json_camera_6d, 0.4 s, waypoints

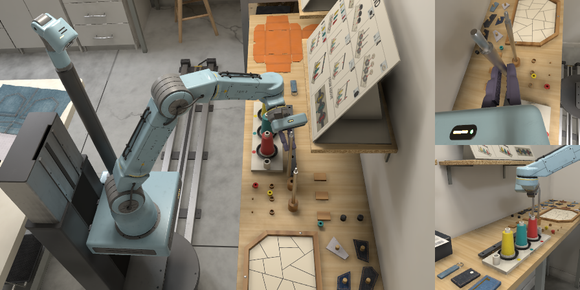R 212 5 1234, 25 94 -21, -97 24 -7, 11. Base. Camera 1169, -10 -63 -77
{"arm": {"position": [0.212, 0.005, 1.234], "rotation": [0.017, -0.220, -0.975, -0.967, 0.243, -0.071], "gripper": 0.011}, "base": [0.000, 0.000, 0.000]}

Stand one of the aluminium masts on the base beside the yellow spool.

{"arm": {"position": [0.111, -0.080, 1.297], "rotation": [0.176, -0.281, -0.943, -0.818, 0.492, -0.299], "gripper": 0.000}, "base": [0.000, 0.000, 0.000]}
